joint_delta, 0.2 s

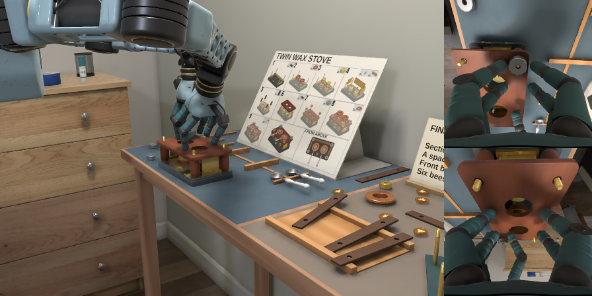R joints 94 65 -110 113 -72 55 38, 426 -170 911, 0 47 -88, -100 0 0, 60, tips 18 -38 131, 19 38 131, -19 37 131, -19 -38 131. L joints 80 -4 -88 66 -100 88 72, 464 -87 904, 0 0 -100, 100 3 0, 31, tips 19 24 131, 19 -23 131, -19 -23 131, -19 23 131. Torso joints 700. Base. Camera -62 -1103 1179, 49 83 -27, 85 -52 -3

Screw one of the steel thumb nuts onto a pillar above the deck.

R487496496492500485487505t501496500i500501501m500500500r500500500 L493495515470487504834499t500500500i500500500m500500500r500500500 T499 B500500500
